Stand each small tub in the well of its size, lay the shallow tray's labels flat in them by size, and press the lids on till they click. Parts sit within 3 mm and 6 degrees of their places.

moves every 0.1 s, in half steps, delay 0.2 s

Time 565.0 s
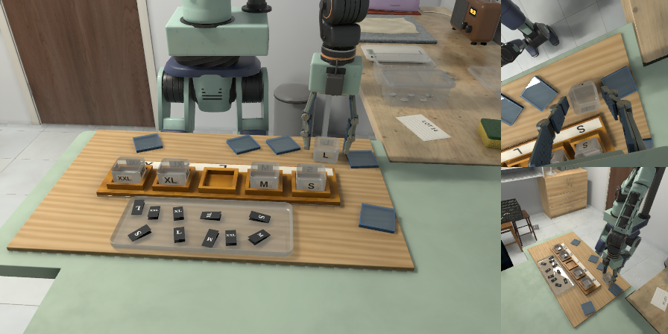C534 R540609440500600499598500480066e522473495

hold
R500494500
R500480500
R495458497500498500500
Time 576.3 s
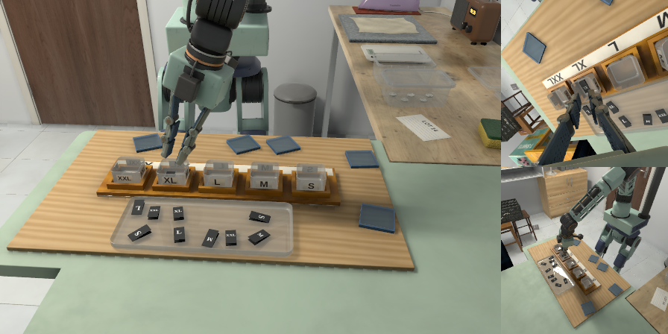C534 R465597410468595502584530455018e508479477

R503500466474590490500
R502500465476590489500
R501500466477588491500
R502502467480590491500
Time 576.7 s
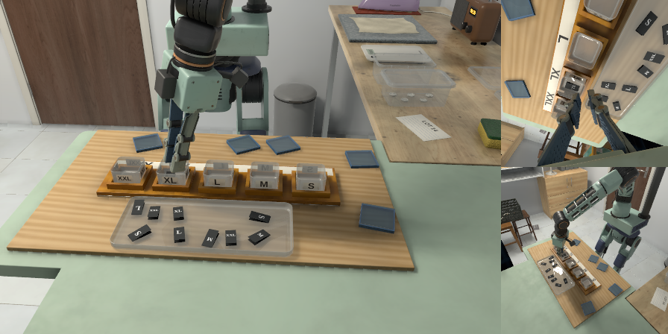C534 R465596403477597502537511408018e509485473

R503506466481590490500
R502510467483592488500
R502514470485590489500
R501520473487592490500e497538477
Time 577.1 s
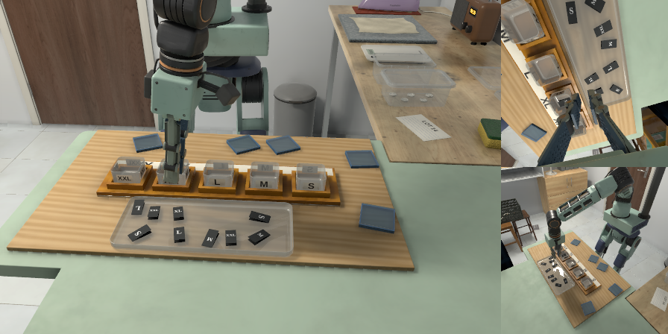C534 R466597396486599501471497404018e508491468

R501524479490592490500e498538478
R502528483491594489500e495534481
R501528489493588488500e492528484
R500524497497568490500
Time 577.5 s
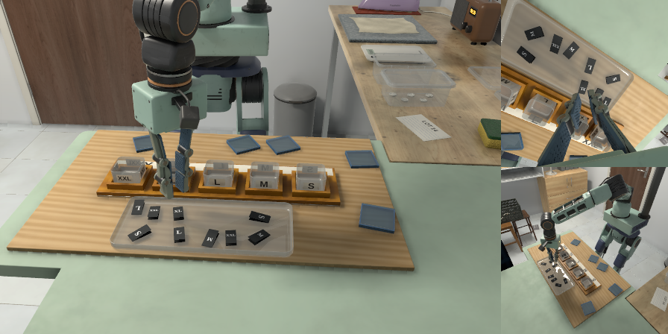C534 R466602391495600500415496447018e507499463

R500516500498546494500
R500508500499522498500
R500502500500506500500
hold
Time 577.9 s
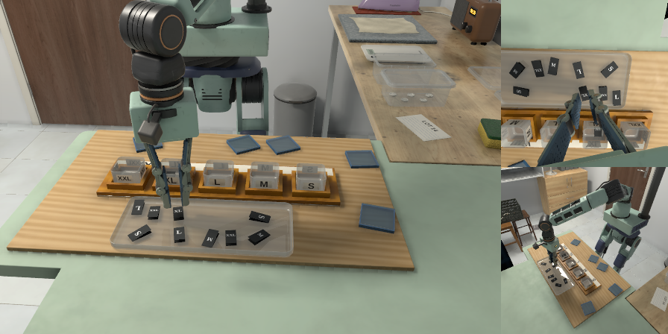C534 R466606390500600500402500480018e506502461

R500500500
R502504499500500500507
R502516499
R503528500
R503526500
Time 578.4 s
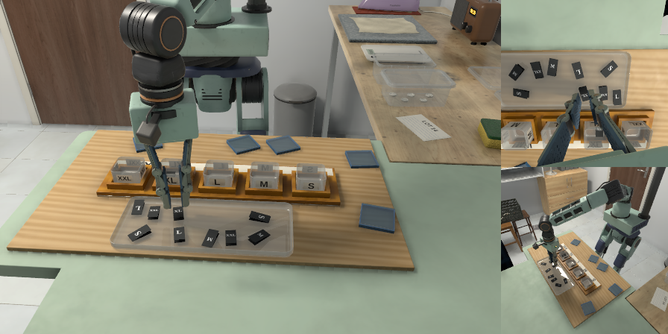C534 R466607390500600500402500481021e506503461

R500518500
hold
R500502500
R500500500
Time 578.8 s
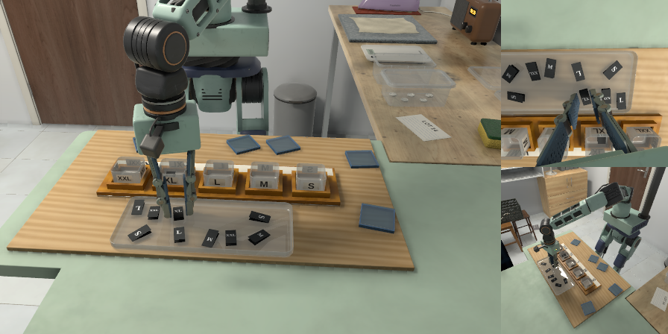C534 R467612390500600500402500481025e506505460

hold
R500500500500500500484
hold
hold
hold
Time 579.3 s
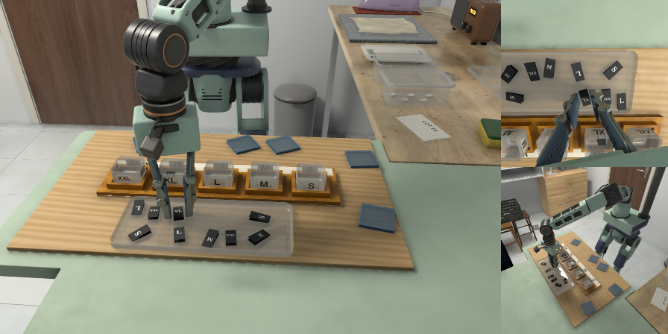C534 R467612390500600500402500481018e506505460

R500498500
R500486500
R500474500500494500500
R498468501499468496500
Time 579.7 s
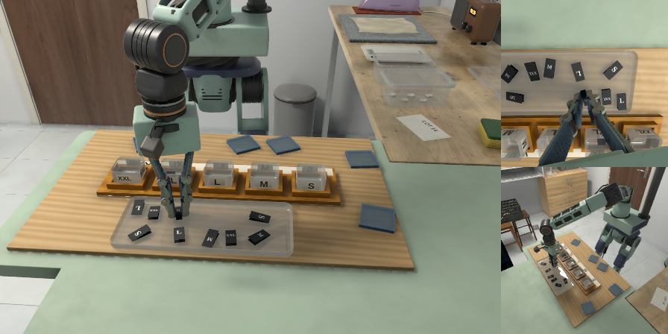C534 R467611390500600500402500481011e506505460

R500468503498440491500
R497466505497422490500e471460506
R498464510494412489500e469458507
R496466514493408488500e462454510
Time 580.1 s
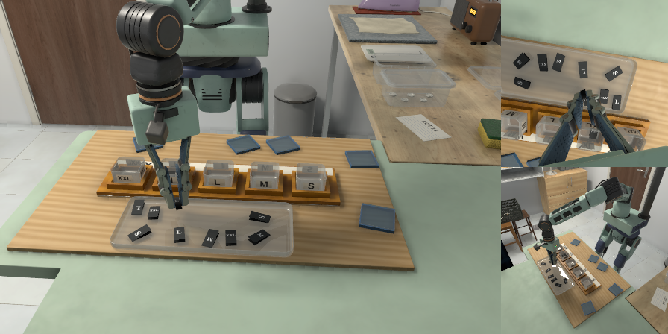C534 R466605390503600499409502459011e503499461

R492468519490406488500e458452511
R490474526487408487500
R491478530485410489500
R489486534484410490500
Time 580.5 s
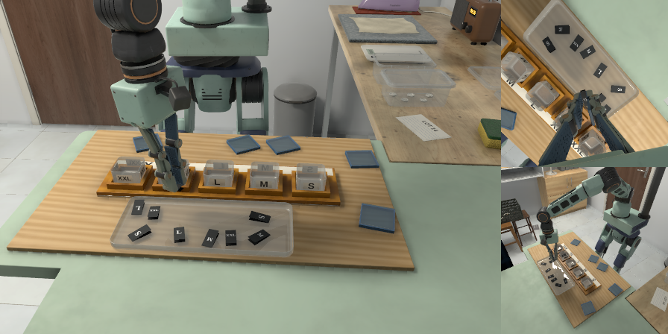C534 R465597394513599498464503407011e493487464

R489492534481408490500
R489496537478408489500
R489498537477410491500e453472515
R489502537474410490500e455478514
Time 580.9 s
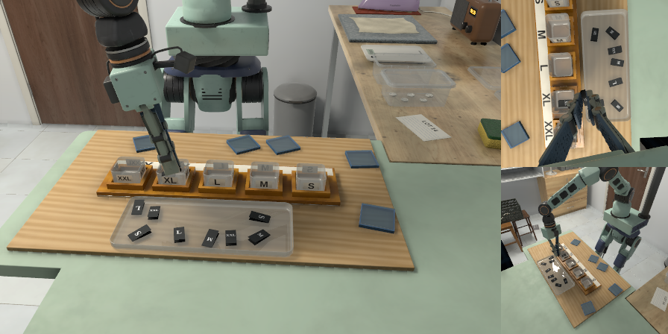C534 R463595401521598498522493403011e485480467

R489504537474410490500
R488508536471410490500
R488512533470414491500
R492514522476434493500
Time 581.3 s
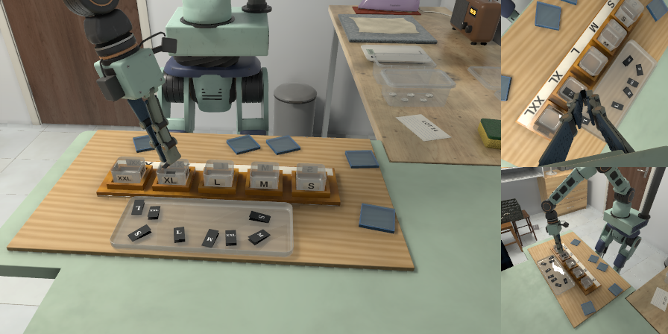C534 R460595410531595497581472449011e471473471

R499512511483458496500
R501508504492478499500
R498502501
R499500498500500500500
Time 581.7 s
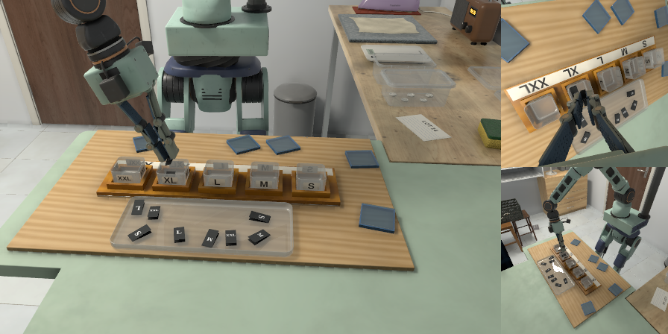C534 R459598414537593497592463492011e464473472

hold
R503504500
R508520501
R514534501
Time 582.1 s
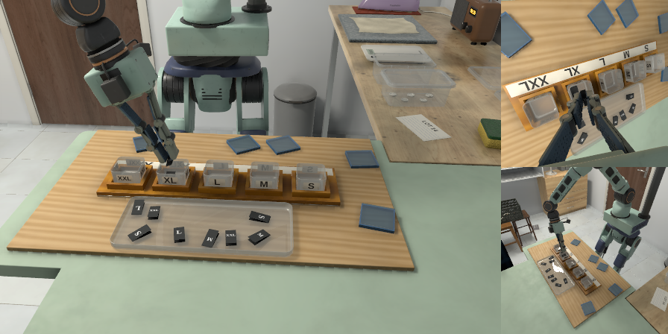C534 R459598414537593497593463493011e464473472

R513532500
R509520498
R503510500
hold
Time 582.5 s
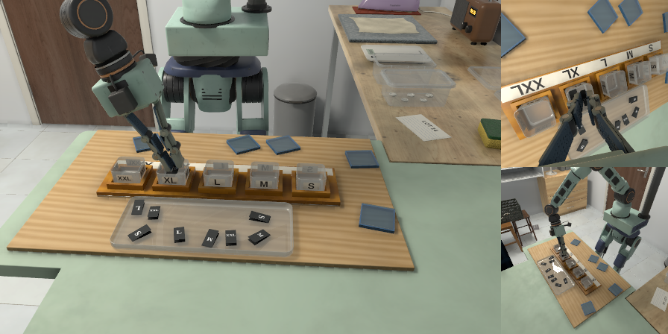C534 R461604414537593497593463493011e464476469

hold
hold
R500500500500500500508
hold
hold
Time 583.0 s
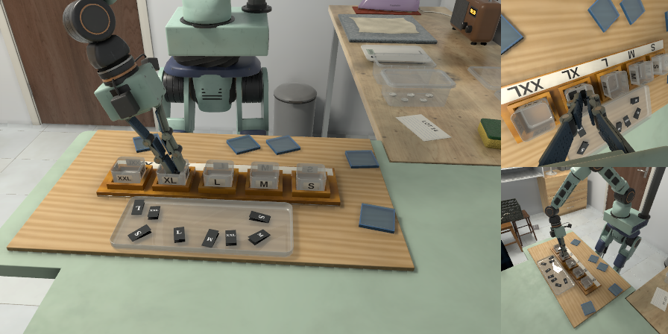C534 R461605414537593497593463493011e464476469

hold
R496486501
R486462501
R481454487504508505500
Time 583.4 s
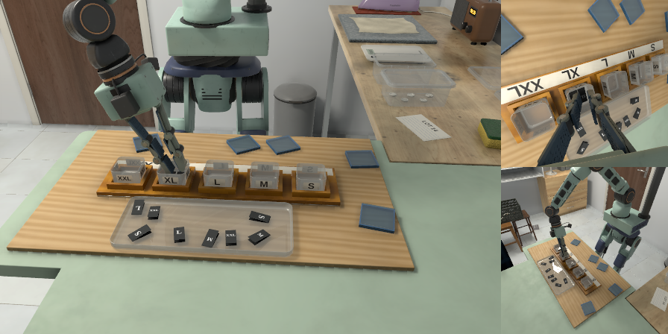C534 R461605414537593497593463493018e464476469

R484466459510524510500e533506493
R488480432515538516500
R484492417516546520500
R481500410516550523500
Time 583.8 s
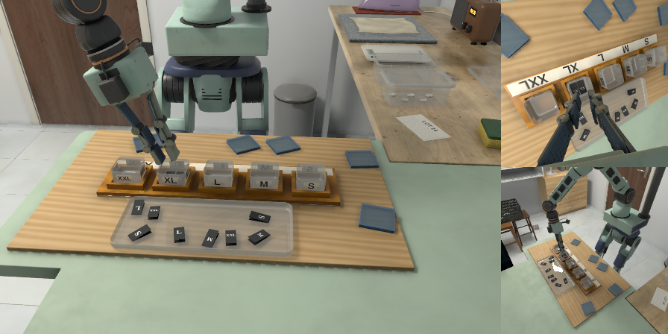C534 R458596408532595497593468480019e470476469

R482508409512550524500
R483520413509552524500
R483538423506552523500
R487548443504544520500
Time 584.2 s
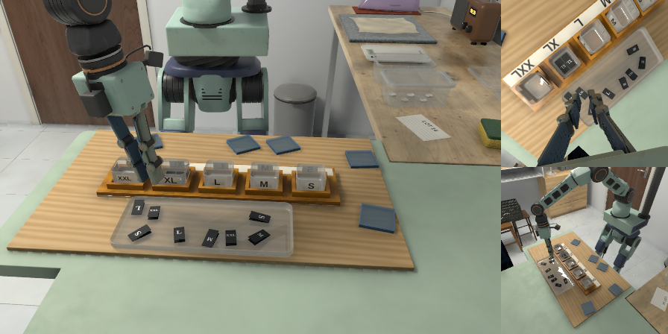C534 R454597389514599499582487445019e478490459

R495544468500532516500
R497528490498520510500
R499512498
hold
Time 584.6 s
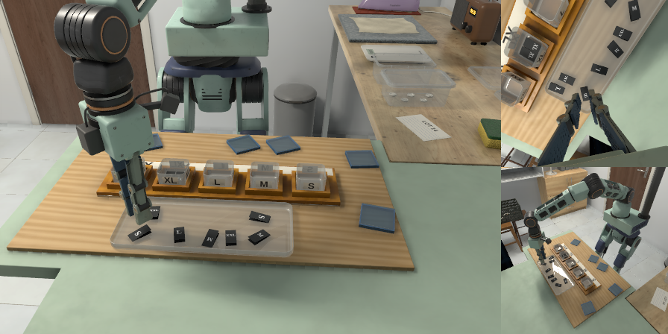C534 R453605378502600500565499424019e481502454

R500502500500500500500
hold
hold
R500514500500500500506
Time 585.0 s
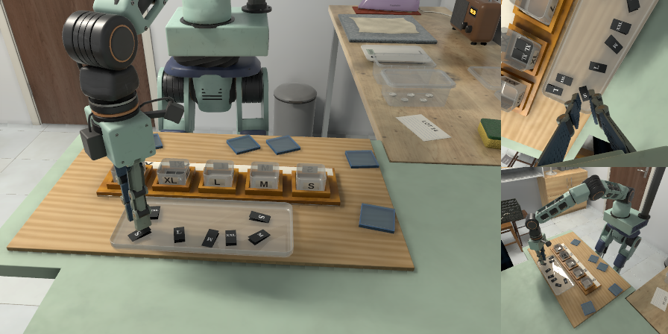C534 R453606378500600499562499421019e482503454

R500528500
R500528500
R500518500
hold
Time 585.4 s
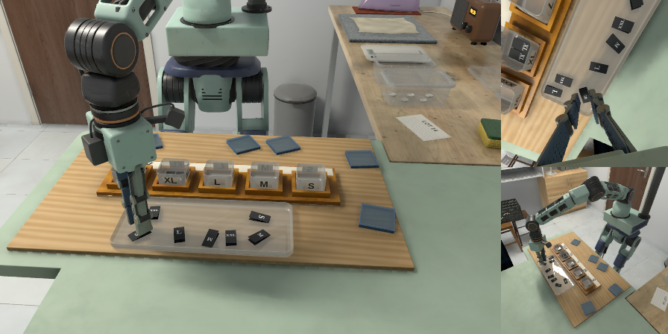C534 R452610378500600500562500421025e482505453

hold
hold
R500500500500500500485
hold
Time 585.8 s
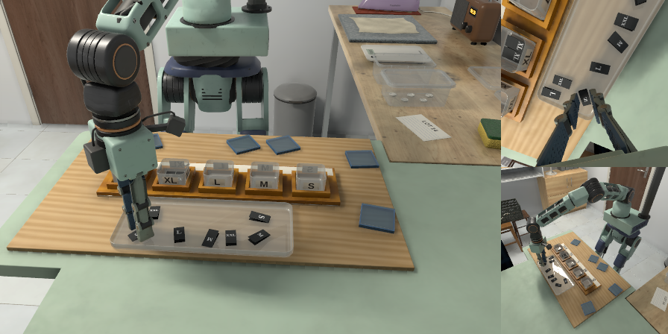C534 R452612378500600499562500421025e482506453

hold
hold
R500498500
R500486500
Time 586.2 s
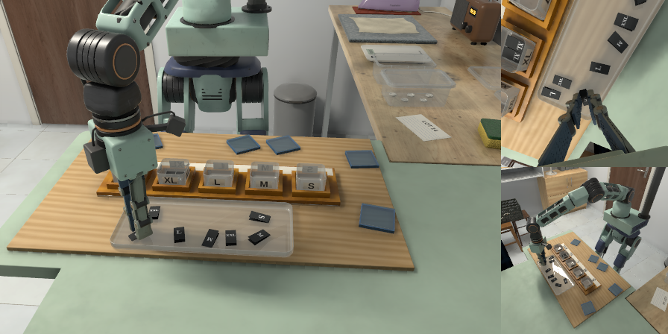C534 R452612378500600499562500421013e482506453

R504472502500498500500
R519454508499490496497e511466514
R538442515500480490500e515454521
R564446525498474488500
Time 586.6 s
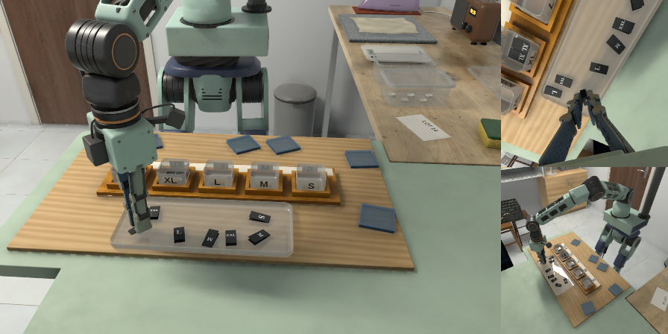C534 R453608379501600499563499422012e482504454

R583462535497472487500
R597476539497470487500
R597486539497470487496
R600492540496470485508
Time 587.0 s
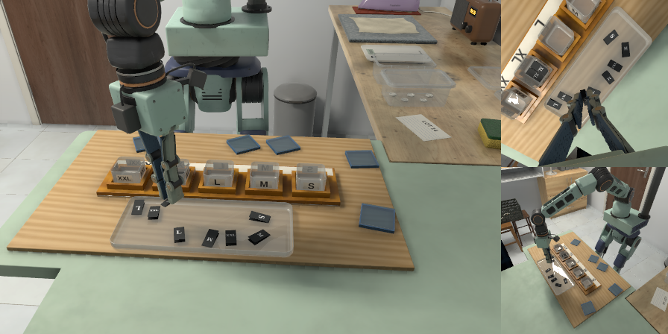C534 R468598385510600498577491436010e487491460

R597494539496470485500
R598498541494470487500
R600500540493470485500e517472527
R600500540493470485500
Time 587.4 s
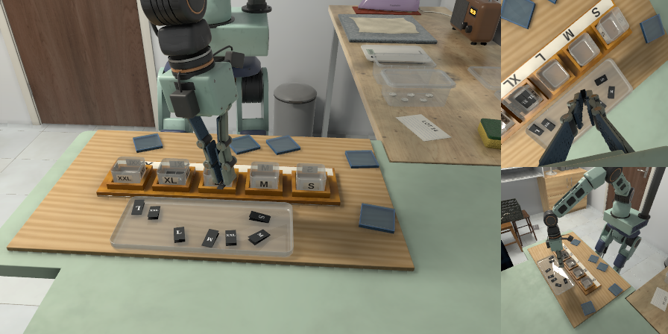C534 R490596394520598498588481456010e491482467

R597502539491472486500
R600504540489472486500
R594506539490472488500
R571508530492478491500
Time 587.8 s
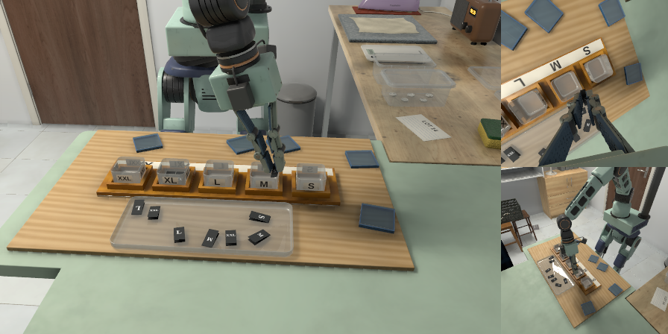C534 R511596403531595497593470478010e495476473

R545510517495486494500
R522506508498494494500
R505504503500498497500
hold
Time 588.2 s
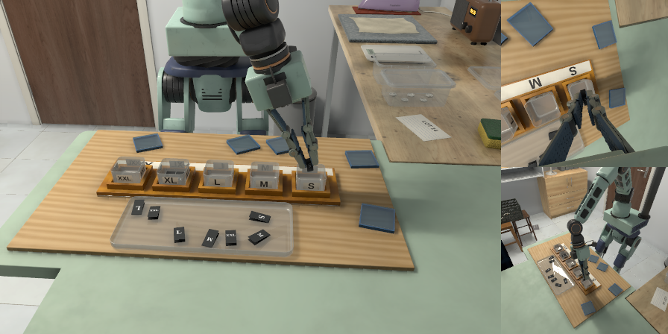C534 R525598409537593497593463493011e495474476

hold
R507518499
R513534497
R513534497
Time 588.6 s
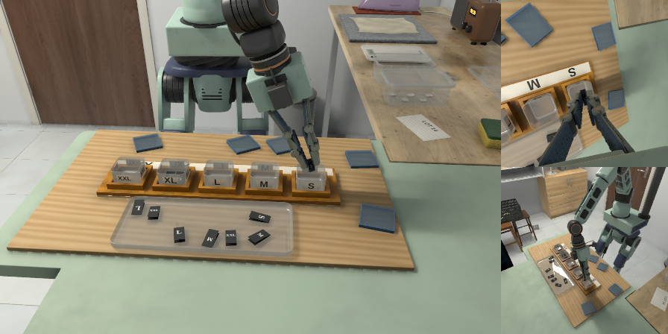C534 R525599409537593497592463493011e495474475

R507520499
R503508500
hold
hold
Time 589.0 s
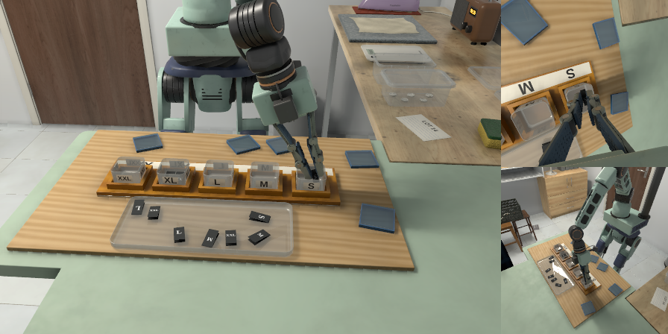C534 R528605409537593497592463493011e497477473

hold
R500500500500500500510
R500500500500500500508
hold
hold
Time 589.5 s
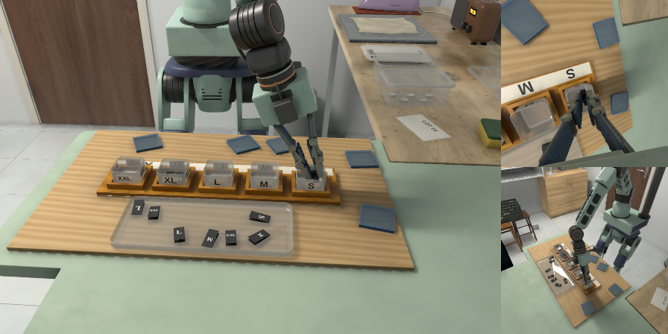C534 R528605409537593497592463493013e497478473

R498496501
R490476500e503486513
R480456498498494501500
R475464485488468507500
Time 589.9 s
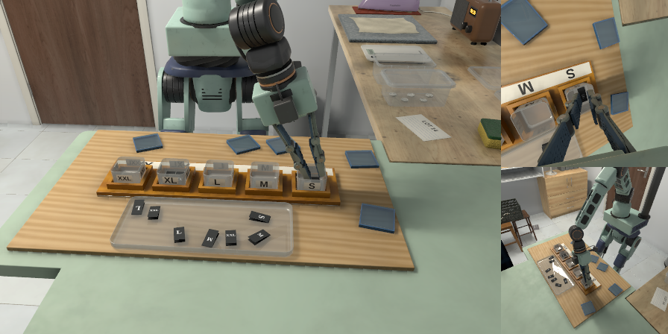C534 R528604409537593497592463493018e496477473

R469482466479440512500
R466496453474418516500
R461500446473408517500
R460500445474404519500
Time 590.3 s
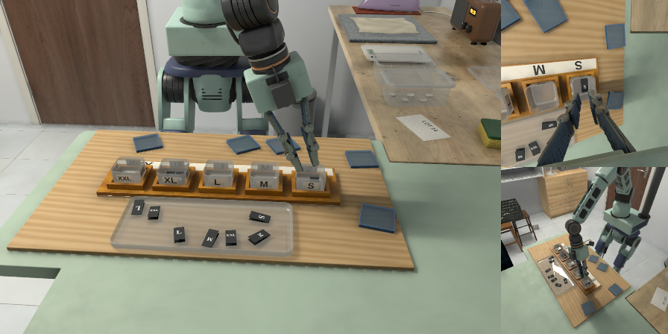C534 R521597404532595498592469526019e494476473

R461502446477404519500
R463502445478402518500e492536471
R463504445483402517500e492540471
R460508445486402517500e486546467
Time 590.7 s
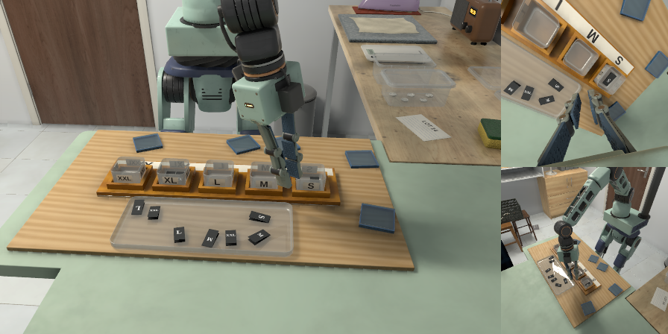C534 R513598392520598499551490585019e491484466

R463514448487402516500e483548467
R465526451491400515500e486558467
R470532457494406515500e492560471
R480534472496426511500e495544481
